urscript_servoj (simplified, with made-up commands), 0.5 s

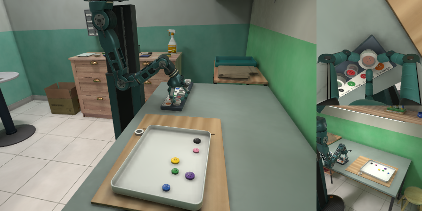R joints -88 6 118 10 -85 167, 73 376 48, 0 0 -100, 24 -97 0, 43, tips 0 -32 138, 25 15 137, -24 14 136. Torso joints 749. Base. Camera 1164 508 509, -89 -20 -41, -20 98 -4
servoj([-1.5388, 0.1071, 2.0591, 0.1739, -1.4868, 2.9129])
rq_move(180)
set_thumb([0.000, -0.032, 0.138])
set_index([0.025, 0.015, 0.137])
set_middle([-0.024, 0.014, 0.136])
set_torso([0.749])
set_base([0.000, 0.000, 0.0000])

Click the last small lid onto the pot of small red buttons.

servoj([-1.5406, 0.0991, 2.0498, 0.1731, -1.4696, 2.9115])
rq_move(169)
set_thumb([0.000, -0.033, 0.138])
set_index([0.029, 0.017, 0.138])
set_middle([-0.029, 0.017, 0.137])
set_torso([0.764])
set_base([0.000, 0.000, -0.0001])
